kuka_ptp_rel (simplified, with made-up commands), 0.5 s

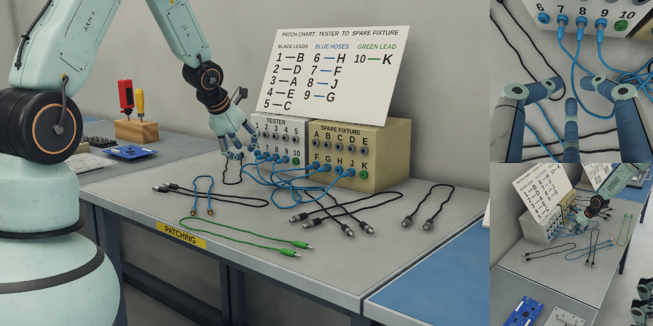R joints -10 22 117 25 -1 98, 546 105 99, 56 11 -82, -30 -90 -32, 27, tips 0 -21 146, 19 11 147, -19 11 147. Torso joints 272. Base. Camera -370 -846 415, 67 69 -26, 71 -70 -4

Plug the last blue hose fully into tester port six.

PTP_REL {A1 3.73, A2 -1.44, A3 -3.51, A4 3.78, A5 17.42, A6 -34.11}
GRIP(27.3)
